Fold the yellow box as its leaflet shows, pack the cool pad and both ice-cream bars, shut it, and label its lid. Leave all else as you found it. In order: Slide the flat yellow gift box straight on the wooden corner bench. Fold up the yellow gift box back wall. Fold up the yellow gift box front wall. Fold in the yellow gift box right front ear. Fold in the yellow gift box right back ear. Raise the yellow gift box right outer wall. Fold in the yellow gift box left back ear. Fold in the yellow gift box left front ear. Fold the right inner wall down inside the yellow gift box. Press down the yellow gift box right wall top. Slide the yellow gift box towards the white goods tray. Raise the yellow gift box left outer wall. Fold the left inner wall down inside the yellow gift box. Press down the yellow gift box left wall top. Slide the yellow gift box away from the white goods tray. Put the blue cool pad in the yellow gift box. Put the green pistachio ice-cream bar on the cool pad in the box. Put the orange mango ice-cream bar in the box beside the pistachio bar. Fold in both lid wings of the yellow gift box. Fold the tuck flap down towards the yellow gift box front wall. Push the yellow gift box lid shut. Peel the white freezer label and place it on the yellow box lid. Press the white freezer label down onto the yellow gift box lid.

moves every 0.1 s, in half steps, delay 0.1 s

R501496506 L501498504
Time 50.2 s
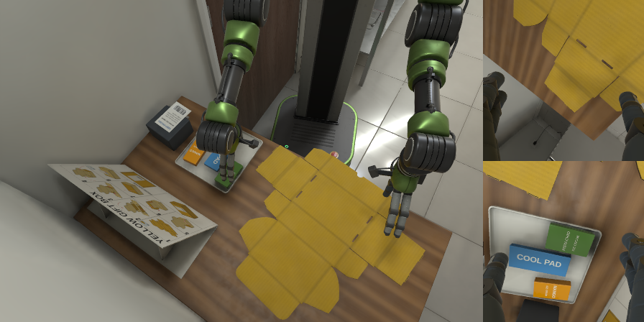C562 R472714367500600500474500403126t500425646i512574647m488574647e490628429 L576705317488588454523548585126t500575645i512426647m488426647e601643412

R509502504498494500500 L500500508500506498500
R520508500496486501500 L498506519499514496500
R533516500492476500500 L493510528497524495500
R540518498490470500500 L493514536496530493500
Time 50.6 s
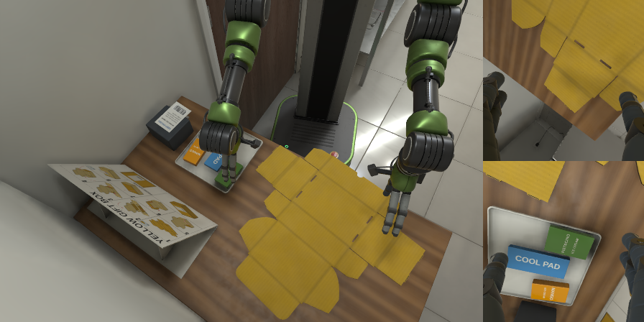C562 R475716367500600498480498402126t500425646i512574647m488574647e492630430 L575706319486588454529548583126t500575645i512426647m488426647e601644414

R545520501490466500500 L494514542498532492500
R547520503490462500500 L495516548498534490500
R552520506490460500500 L494516550500538490500
R555520509490458502500 L494516554500540490500
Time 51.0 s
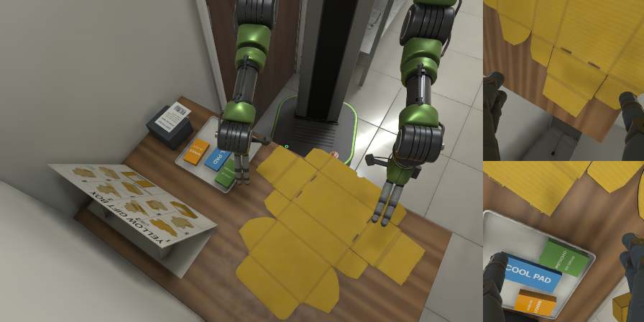C562 R482720366501600493501493400126t500425646i512574647m488574647e498637434 L574709326482588456547547575126t500575645i512426647m488426647e601649421

R558518513490456502500 L498516560502542487500
R558516517490456502500 L500516563502542487500
R560512523490454502500 L501514567501542485500
R561510529490454502500 L504514571503542485500
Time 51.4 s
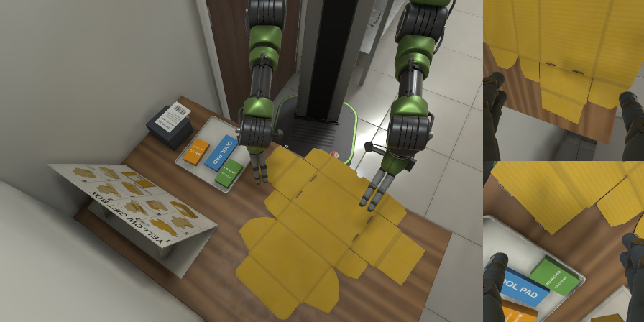C562 R492723368503599488526487404126t500425646i512574647m488574647e504646443 L573712336478590462567542561126t500575645i512426647m488426647e602655429

R560508537493452504500 L509512574505544485500
R557504542493452504500 L511512577505544485500
R556500548495452505500 L514510579507544484500
R553496553495452505500 L516508580507542482500
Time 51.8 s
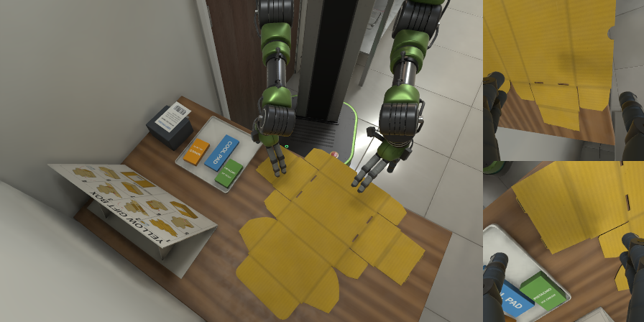C562 R502724374505599484551484416126t500425646i512574647m488574647e510654454 L575714349478593470583534543126t500575645i512426647m488426647e604660438

R550492557497454505500 L520504580509542482500
R547490560497454507500 L522502581509540482500
R543486565497456507500 L526500580509540482500
R538482568497456507500 L528498580511538482500
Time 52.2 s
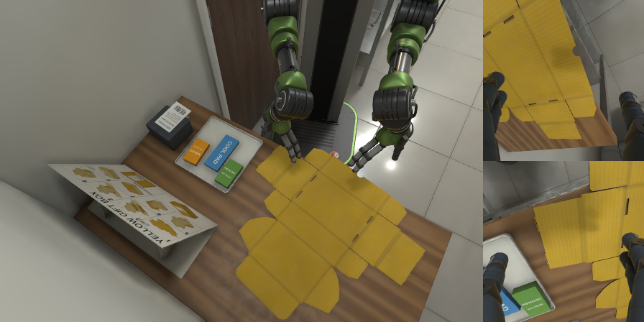C562 R510722383505599484572485432126t500425646i512574647m488574647e514661467 L578715362481596480594523524126t500575645i512426647m488426647e607663448

R534478569500458508500 L530494578511536484500
R528476570500460508500 L529492576511534484500
R524474569500462508500 L533492573511532484500
R520472569502464508500 L533490571511530484500
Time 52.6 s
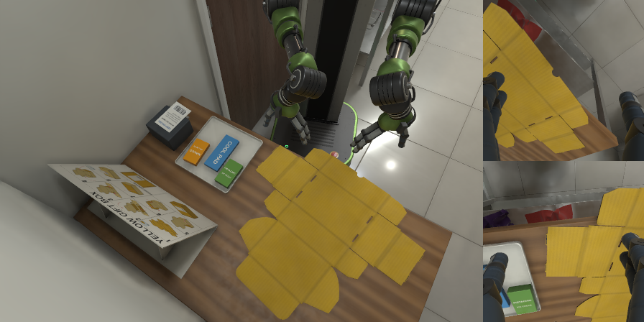C562 R515719395505599484587488451126t500425646i512574647m488574647e514665481 L584714374487599489599513505126t500575645i512426647m488426647e610666458

R517470566502466508500 L534488567511528484500
R513470565502468508500 L533486563511526484500
R510470561502472508500 L532486557511524485500
R507470558502474508500 L529486553509522486500
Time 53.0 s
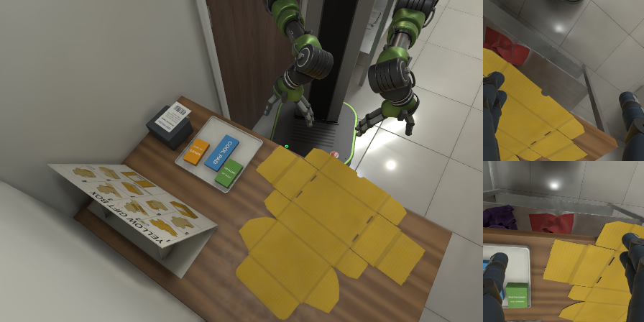C562 R517714405503599486595493469126t500425646i512574647m488574647e514667492 L589712385495600496599504490126t500575645i512426647m488426647e613667465

R505476544501482506500 L523488542508516488500
hold
R500494512500496502500
hold
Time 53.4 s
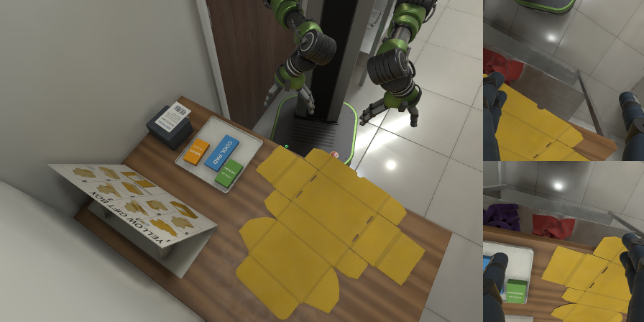C562 R518711411501599486597495476126t500425646i512574647m488574647e513667497 L592711390500600500599500483126t500575645i512426647m488426647e615667469

hold
hold
hold
hold
L501498504
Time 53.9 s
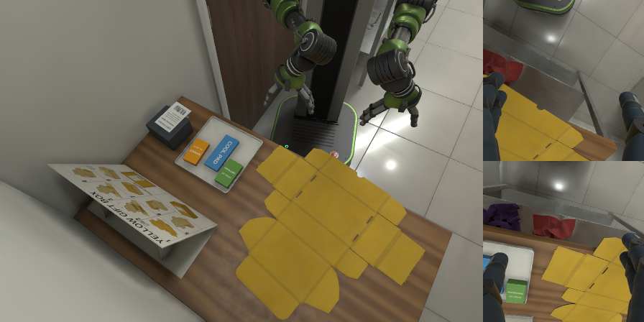C562 R518711411501599486597496477126t500425646i512574647m488574647e513667497 L592711390500600500599500483126t500575645i512426647m488426647e615667469

R501498504 L501498506
hold
hold
hold
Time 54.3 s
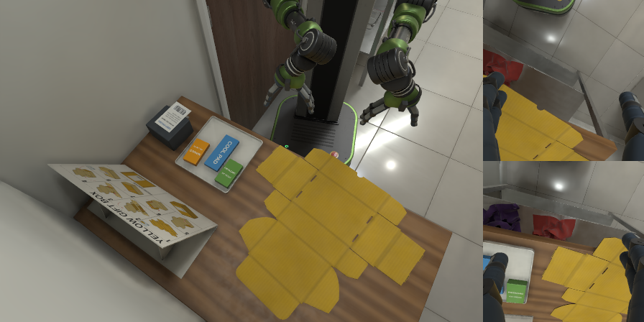C562 R518711411501599486597496476126t500425646i512574647m488574647e512667497 L592711391500600500599500483126t500575645i512426647m488426647e615667469

B501501499
B504507494
B510517485
B517529474
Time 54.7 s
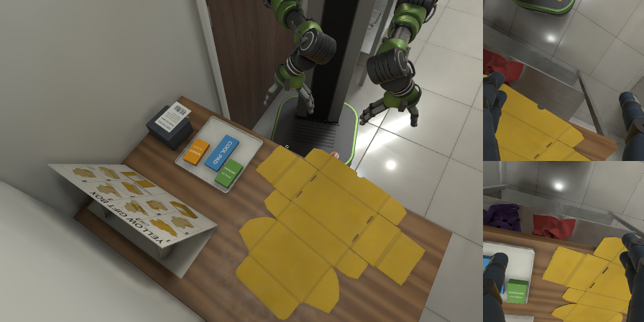C562 R517711410501599486597495475126t500425646i512574647m488574647e515667496 L591710389501600500598499481126t500575645i512426647m488426647e617667465

B523539465
B528547458
B532552453
B534554451
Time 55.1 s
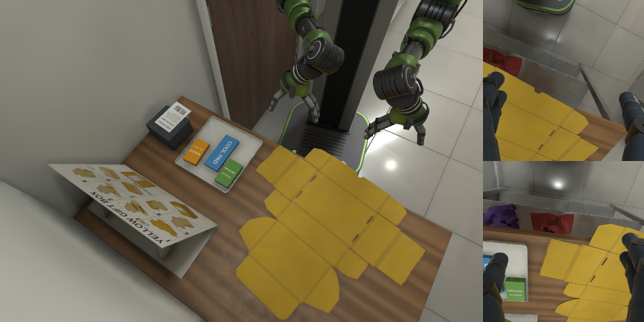C562 R522711400499599486593496463126t500425646i512574647m488574647e529667486 L593711370500600500595500469126t500575645i512426647m488426647e627667444

B533552451
B531549454
B528544459
B523537467
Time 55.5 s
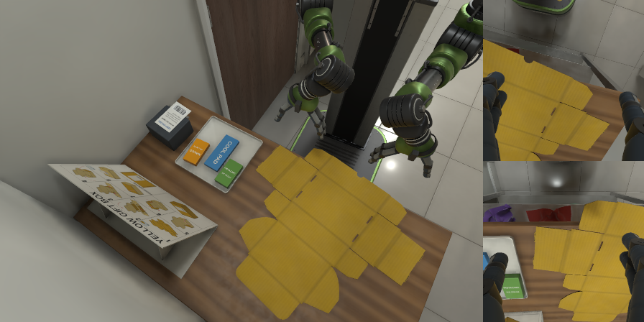C562 R525711388497599487587496451126t500425646i512574647m488574647e543667473 L591711348500600500590500457126t500575645i512426647m488426647e634667417

B516527475
B509516485
L498496508
hold
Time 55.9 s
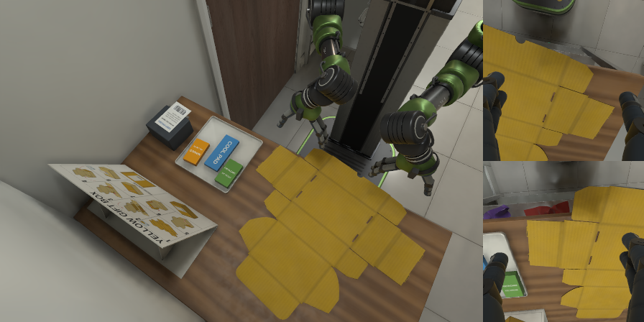C562 R525711384497599487584496446126t500425646i512574647m488574647e548667468 L589711340500600500588500452126t500575645i512426647m488426647e636667408

hold
hold
hold
hold
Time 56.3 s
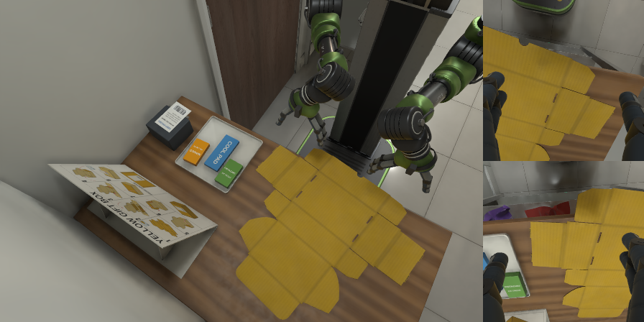C562 R525711385497599487584495447126t500425646i512574647m488574647e548667468 L588711342501600500588499452126t500575645i512426647m488426647e636667408

hold
hold
hold
hold
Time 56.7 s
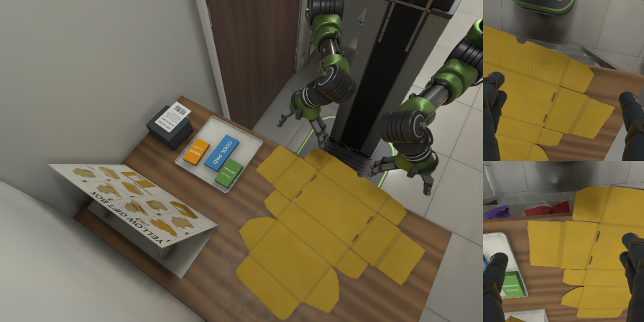C562 R525711384497599487584496447126t500425646i512574647m488574647e548667468 L589711341500600500588500452126t500575645i512426647m488426647e636667408

hold
hold
hold
R501496502 L501496502
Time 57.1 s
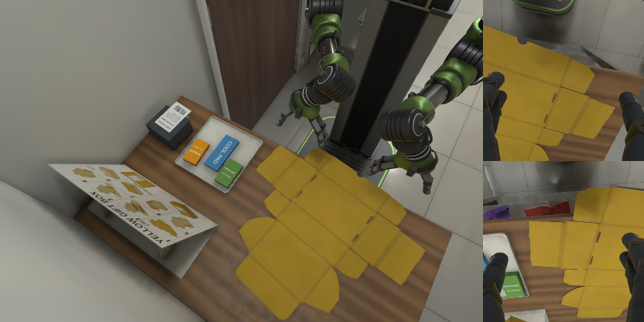C562 R525711384497599487584496447126t500425646i512574647m488574647e548667468 L589711341500600500588500452126t500575645i512426647m488426647e636667408

R501484502e500486500 L501484502e500486500
R502470503e500470500 L502470503e500470500
R501462502e500460500 L501462502e500460500
R501466502e500464500 L501466502e500464500
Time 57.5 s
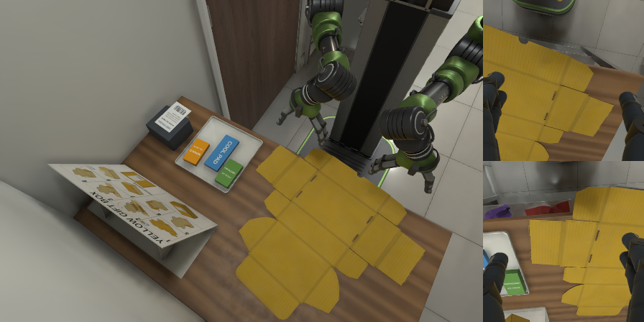C562 R525707384497599487584496447126t500425646i512574647m488574647e548664468 L589707341500600500588500452126t500575645i512426647m488426647e636664408

L501480502
R501492502
hold
hold
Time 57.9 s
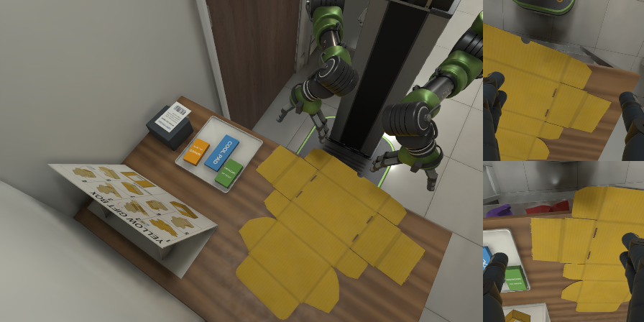C562 R525705384497599487584496447126t500425646i512574647m488574647e548661468 L589705341500600500588500452126t500575645i512426647m488426647e636661408

E498504
E491517
E484531
E482534
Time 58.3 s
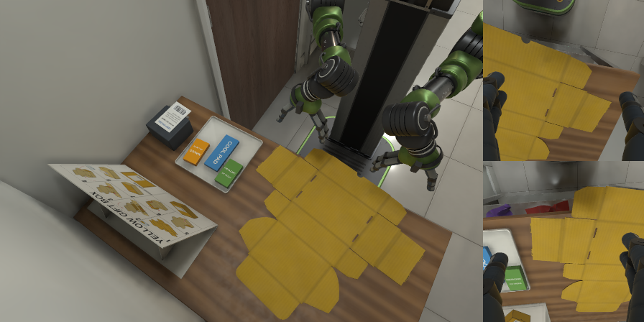C562 R525705384497599487584496447126t500425646i512574647m488574647e548661468 L589705341500600500588500452126t500575645i512426647m488426647e636661408

hold
hold
hold
hold
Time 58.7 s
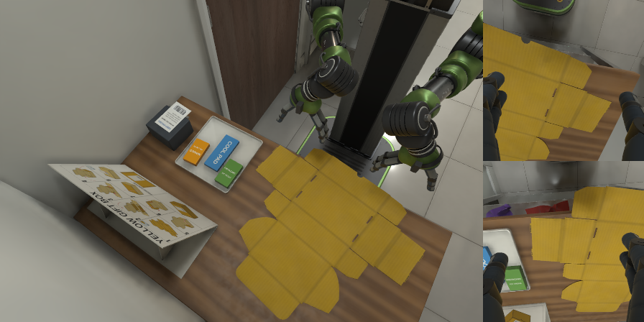C562 R525705384497599487584496447126t500425646i512574647m488574647e548661468 L589705341500600500588500452126t500575645i512426647m488426647e636661408

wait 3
R498504497500494500500 L498504497504510502500
R497510492502488499500 L492508488508520502500
R494518485503480498500 L489514481512534504500
R494524480503476498500 L486516473515542504500
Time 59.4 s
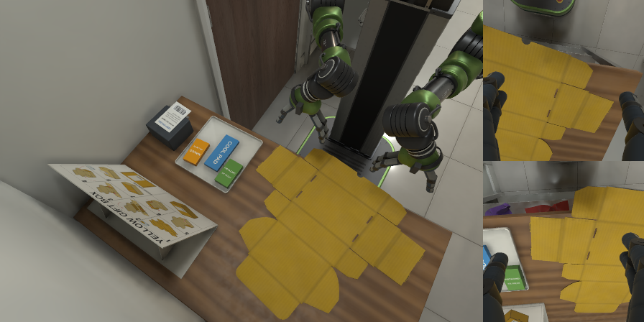C562 R525706384498599487586496450126t500425646i512574647m488574647e548661467 L588706340500600503584502447126t500575645i512426647m488426647e635661407

R491526480503474498500 L489520469513546505500
R491528480503472498500 L489520466513546505500
R491528480503472498500 L489520466512546507500
R491526480503472498500 L490520463511546505500
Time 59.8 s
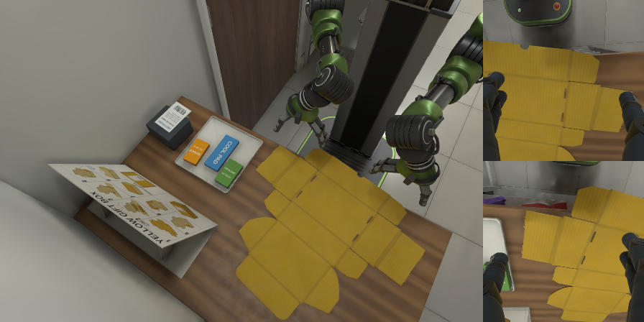C562 R523710380501599490593495463126t500425646i512574647m488574647e547661465 L586709335499599512568509427126t500575645i512426647m488426647e633661404

R488526479503472498500 L491522462509546506500
R488528479503472498500 L492522460506546505500
R487528480503472498500 L492522460504544507500
R487528480504472499500 L494524458504544507500
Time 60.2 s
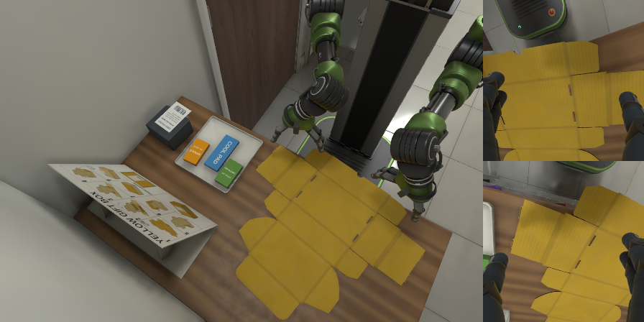C562 R521715376504600492598494479126t500425646i512574647m488574647e547661462 L584713328500598518546516413126t500575645i512426647m488426647e631660400

R487526480503472501500 L492524457502542506500
R485526478503472501500 L494526456500542507500
R484528480502472499500 L493528454497540507500
R484528480502472499500 L492530452496540508500
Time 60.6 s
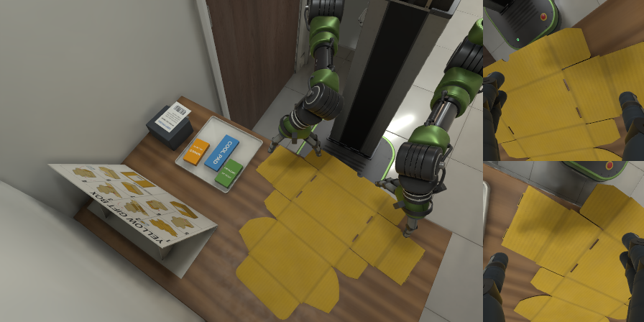C562 R519720372505600496600494495126t500425646i512574647m488574647e546660459 L583717321501598519523519404126t500575645i512426647m488426647e629659397

R484528480503472501500 L492530452495538506500
R484528480503474501500 L491532451492538506500
R484528480503474501500 L491532451491536504500
R481528479503474501500 L490534449489536505500
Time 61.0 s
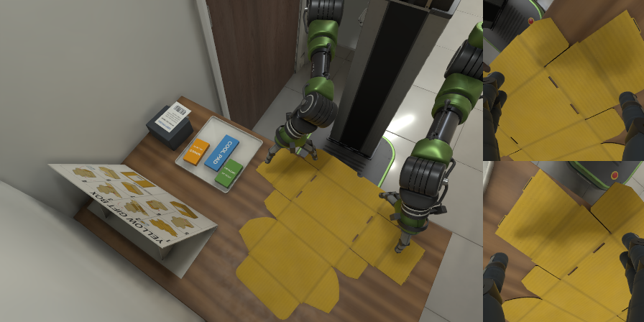C562 R516725369506600498599494510126t500425646i512574647m488574647e545660456 L581723312502599516500516401126t500575645i512426647m488426647e627658393

R481528479501474502500 L490536449487534506500
R481528479501474502500 L488538447486532505500
R483534482501476502500 L490544456486528505500
R487540487501482502500 L491548465488522503500
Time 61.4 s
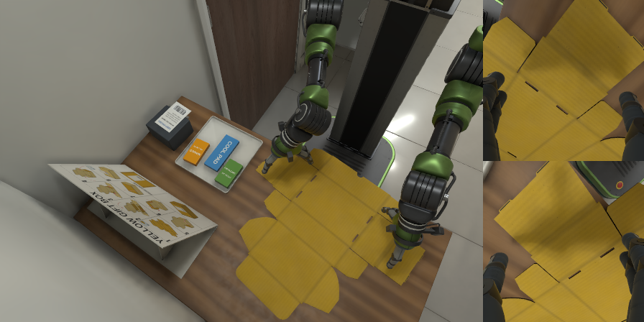C562 R513730365506600501597494525126t500425646i512574647m488574647e544659452 L580729303502600510481510402126t500575645i512426647m488426647e626657388

R494550495501488502500 L496554481
R498554501 L501554494
R503546508498496501500 L507546510
R507534514498496501500 L515534526498496501500
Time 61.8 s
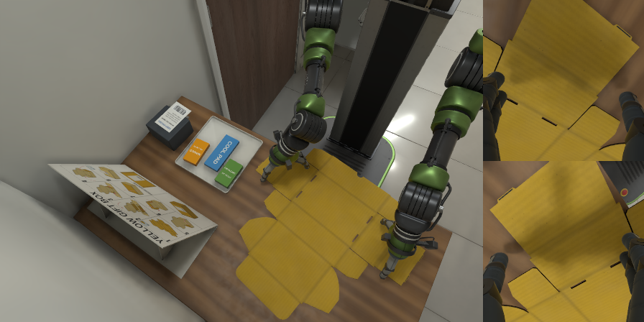C562 R512738364505600502595495532126t500425646i512574647m488574647e543658450 L579738300501600506473506404126t500575645i512426647m488426647e625656386

R512518525500492500500 L528518544498492501500
R515508533499490498500 L537508562500490500500
R516500538499488498500 L544500572500488500500
R515500540500486500500 L546500575500486500500
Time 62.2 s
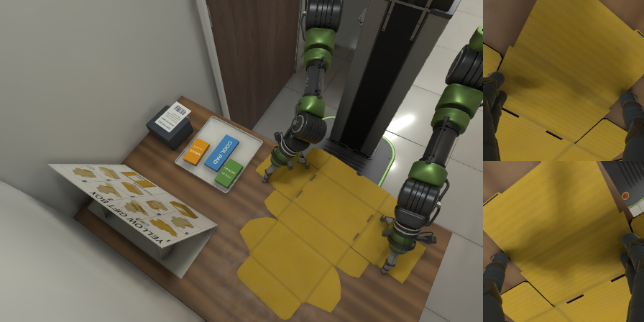C562 R514741367505600502593495536126t500425645i512574647m488574647e544659455 L583741307501600505477505403126t500576645i512426647m488426647e629659394

R517500539500486500500 L546500575500484500500
R516500538500486500500 L545500573500484500500
R515500533500488500500 L541500567502486499500t500498501
R512500528500490500500 L534500557502490499500
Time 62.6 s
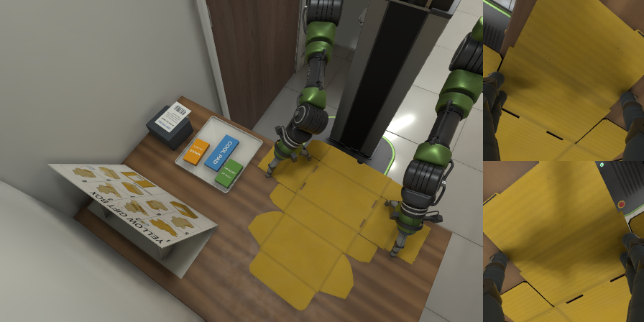C562 R516741373505600502590495543126t500425645i512574647m488574647e546660462 L591741319500600505486505401126t500576645i512426647m488426647e636661406

R509500520500492500500 L523500538500494500500
L512500521500496500500
hold
hold
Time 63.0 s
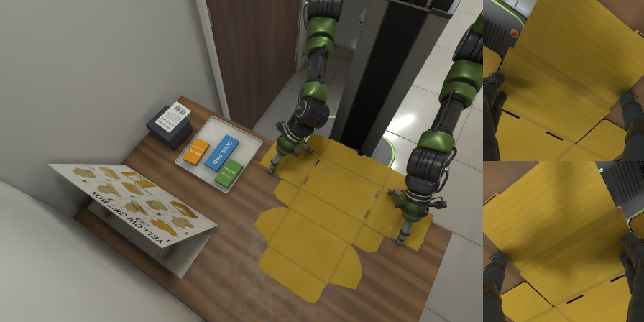C562 R517742376504600502588495547126t500425645i512574647m488574647e546661465 L594741325500600505489505401126t500575645i512426647m488426647e639661411

hold
hold
L501500502
R500494500499502496500t500503502i500498501m500498501 L500496500t500497501i500502501m500502501
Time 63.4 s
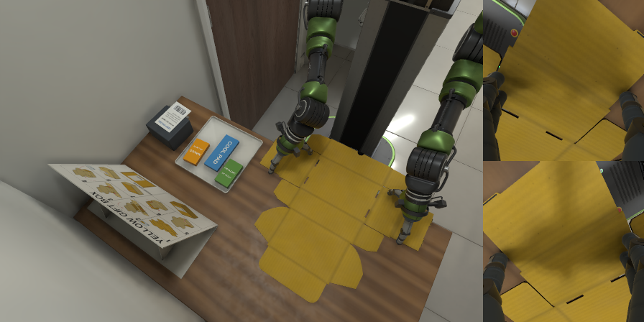C562 R517742376504600502588495547126t500425645i512574647m488574647e546661465 L594741325500600505490505401126t500575646i512426647m488426647e639661411

R497488495499506491500t500507503i500495502m500495502 L499486498t500492503i500506502m500506502
R492478488498508482500 L497474499t500483505i500513504m500513504
R487470485496512476500 L496464501t500471506i500522505m500522505
R486464483495514472500t500503501i500498501m500498501 L492462513503494505500t500473504i500521504m500521504
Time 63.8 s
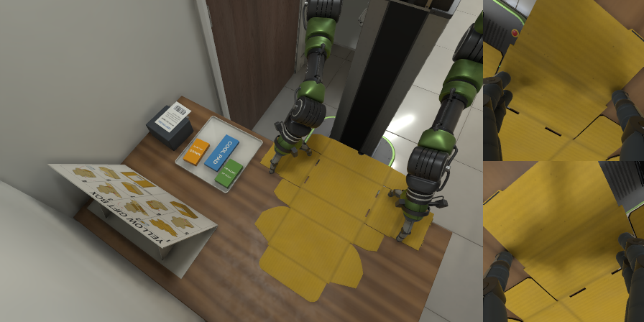C562 R517739375513599501589488544121t500431648i512569648m488569648e546661463 L594738324500600505490505401103t500558651i512439650m488439650e639661411

R484462484494516470500t500503501i500498501m500498501 L486466533508488509500t500512495i500492496m500492496
R485462481494516470500t500499497i500500498m500500498 L484472555511480512500t500519494i500488495m500488495
R483464482493518468500 L480476570515476514500t500516494i500489495m500489495
R482470481493518468500t500505497i500494498m500494498 L477478576516474516500i500498498m500498498
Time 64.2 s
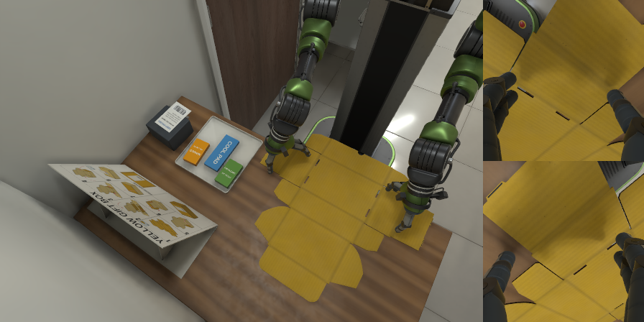C562 R514733371529596496590474536119t500432647i512568648m488568648e543660460 L591733331494599510499510400112t500565647i512436648m488436648e642661415

R480474477491518470500t500506502i500496501m500496501 L474478578516472516500t500499499i500502499m500502499
R478482474493518471500t500501499i500500499m500500499 L471478578515472514500t500496500i500504500m500504500
R475484471491520472500t500503499i500498499m500498499 L468476577515472514500t500496500i500504500m500504500
R474488472491520472500t500506499i500494499m500494499 L467476573516472513500t500496500i500504500m500504500
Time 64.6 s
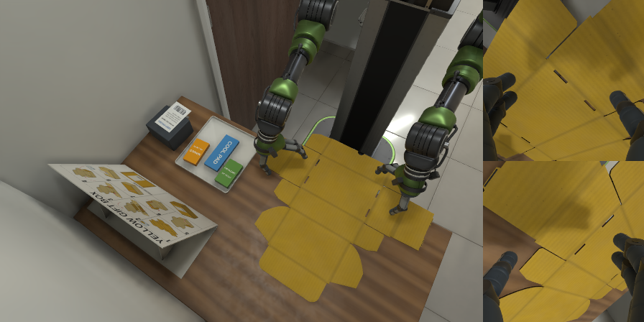C562 R511729367544589488587460528111t500436646i512564647m488564647e539659455 L586730344483597516513518403106t500562646i512439647m488439647e646661420

R475488474490522471500t500510501i500492501m500492501 L469480565516470513500t500496500i500504500m500504500
R476490475490522471500t500502500i500498500m500498500 L469486555515470512500t500496500i500504500m500504500
R475490474488522472500t500503500i500496500m500496500 L473494545514470510500t500496500i500504500m500504500
R475492474489522473500t500502499 L477500537514470510500t500496500i500504500m500504500
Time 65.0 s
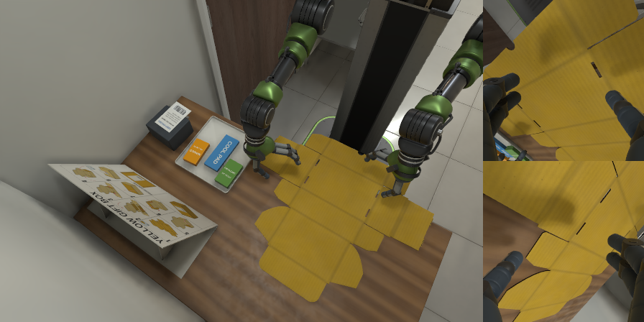C562 R507728362557579477582447520098t500443646i512558647m488558647e534658451 L580727354473594520528528408097t500557646i512444647m488444647e649660421

R473494475489522473500i500497499m500497499 L479504533513470508500t500496500i500504500m500504500
R476496475489524473500t500504500i500496500m500496500 L481504532513470508500t500496500i500505500m500505500
R480500475487526470500t500505500i500496500m500496500 L481506532512470507500t500496500i500505500m500505500
R485504474484530470500t500505500i500495500m500495500 L484506533513470505500t500496500i500505500m500505500
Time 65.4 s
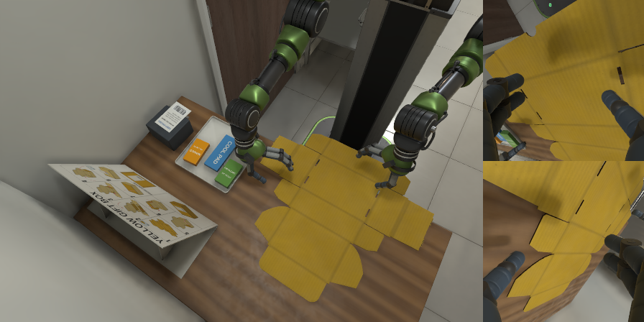C562 R503727357564568464575435513088t500447646i512553647m488553647e530656447 L577728359465591522542536416087t500553646i512449647m488449647e650660422

R486508473484532470500t500504500i500496500m500496500 L484508533513470505500t500496500i500505500m500505500
R489510473484534470500t500505500i500496500m500496500 L484508533511468505500t500496500i500505500m500505500
R491512472484534470500t500505500i500495500m500495500 L484508533509468503500t500496500i500505500m500505500
R491512472483534471500t500505500i500495500m500495500 L484508533509468503500t500496500i500505500m500505500
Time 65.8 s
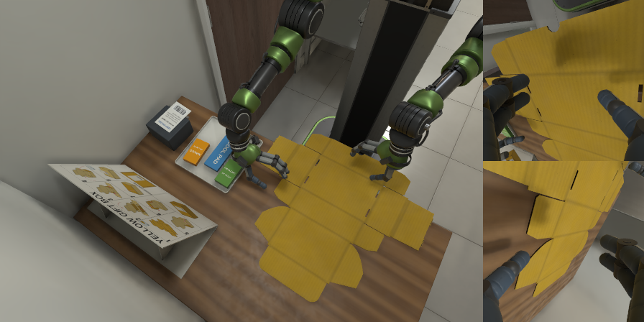C562 R501728352567552446564424506078t500453646i512548647m488548647e526654446 L573729364459589521555542428076t500548646i512455647m488455647e651660422

R492514474483536471500i500495500m500495500 L485508532508470502500t500496500i500505500m500505500
R494516473483536471500t500505500i500495500m500495500 L485512532508470502500t500496500i500505500m500505500
R496516473484534472500t500505500i500495500m500495500 L489516530507474500500t500496500i500504500m500504500
R504518473485528478500i500495500m500495500 L491524523506480501500t500495500i500503500m500503500
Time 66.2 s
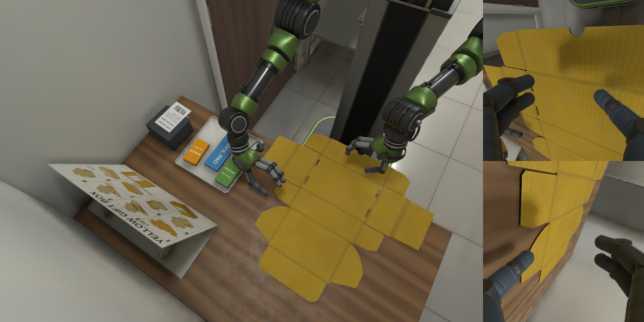C562 R500730346562534429551414503066t500459646i512542647m488542647e523653444 L571731369455588517566546440066t500543646i512460647m488460647e653660421

R513516472491520487500t500507499i500494499m500494499 L496532515503488501500t500497500i500502500m500502500
R516512477496512493500t500515498i500489499m500489499 L498536508t500489498i500509499m500509499
R513506487t500499500i500499500m500499500 L499534503t500496500i500503500m500503500
L501528502t500501500i500499500m500499500
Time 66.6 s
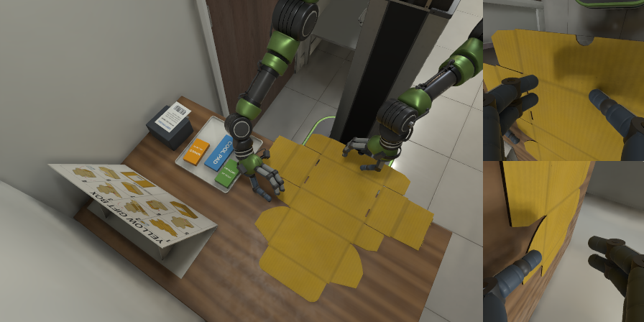C562 R501733342557528423546411502048t500468645i512534646m488534646e522652441 L570737371454587516569546445052t500535645i512466646m488466646e652660420

L501522502
R507498496 L501516502500500500500i500497500m500497500
R518500488 Lt500504500
R532500476i500501500m500501500
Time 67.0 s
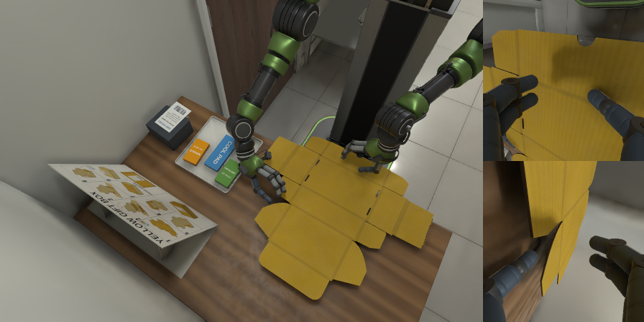C562 R502733341557528423546411502060t500461645i512538646m488538646e522651440 L570740371454587516569546444058t500537645i512463646m488463646e651660420

R544498465 Lt500504500
R551498458
R557498456 L503500501t500504501
R554498458 L503494501
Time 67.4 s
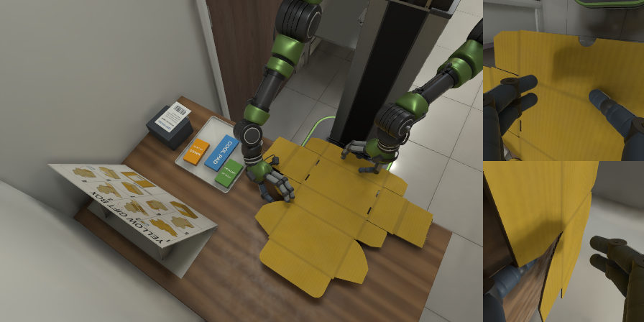C562 R510733335557528423546411502060t500461645i512538646m488538646e524651437 L570740371454587516569546445059t500539645i512462646m488462646e651660420

R547498466 L503484501
R534498475 L500472500
L499462498
R508498494 L492460488493498504500t500500499
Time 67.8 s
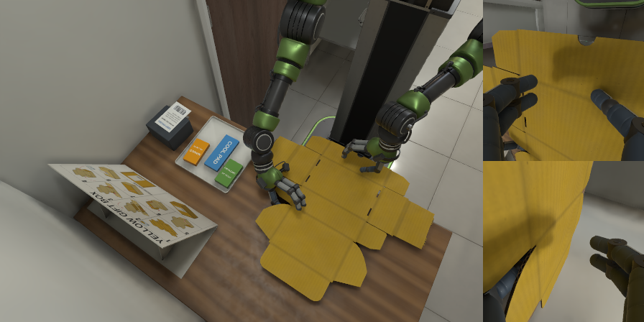C562 R516733330557528423546411502061t500460645i512538646m488538646e526650434 L570737371454587516569546445062t500541646i512462646m488462646e652660420

L481466472483498511500t500498499
L469476454474498518500
L460486438466498521500
L455492427464500525500
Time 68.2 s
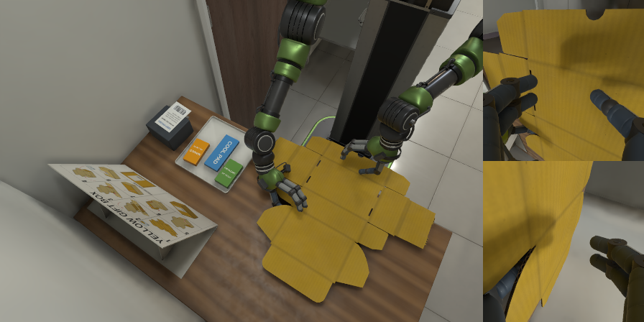C562 R517733330557528423546411502061t500460645i512538646m488538646e526650433 L565732364447585505566545440060t500540645i512462646m488462646e653660420

L454498425462500526500
L458508432468502524500
L466522443477502516500
L476532461487502509500
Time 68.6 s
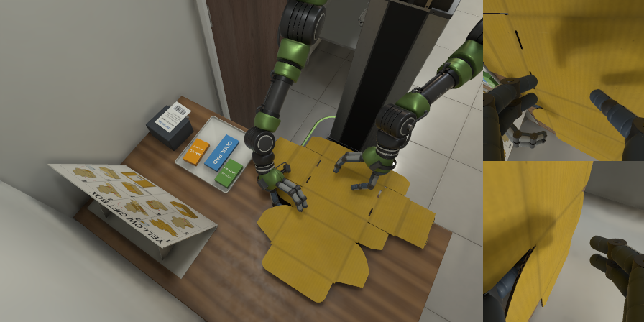C562 R516733329557528423546411502061t500460645i512538646m488538646e526650433 L558733352437577491560541431060t500540645i512462646m488462646e650660419

Rt500501500 L486534476493500504500
R503490505498498501500 L493530490
R505476511497492502500 L498524497
R510458518493488507500 L500518500t500501501
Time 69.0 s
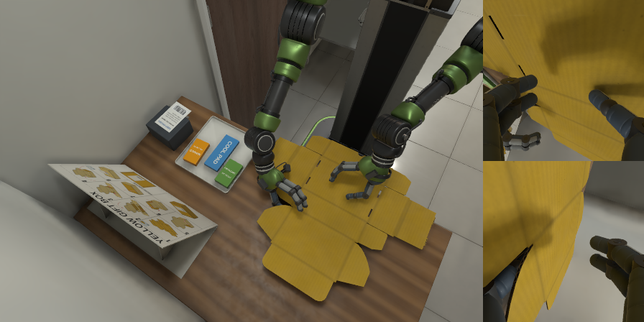C562 R517732330558527423546411503062t500459646i512538646m488538646e527650435 L556738348436576488559540430058t500537645i512462646m488462646e647661417

R515444526488488511500 L499514503
R522438533482488517500 Lt500504501
R528438541477490520500t500503500 Lt500505502
R533444548475490524500t500504500 Lt500506502
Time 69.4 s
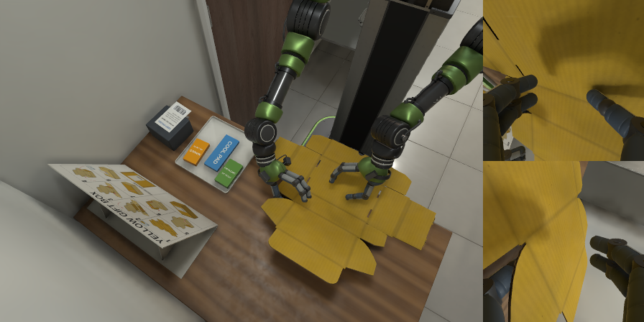C562 R520723335561526425553416514063t500458646i512538646m488538646e533656447 L556738348436576487560539430056t500535645i512462646m488462646e646661417

R536450553475490524500 Lt500507502
R538458556475490524500t500505500
R542464561474492522500 Lt500508501
R545474563472494524500 Lt500509501
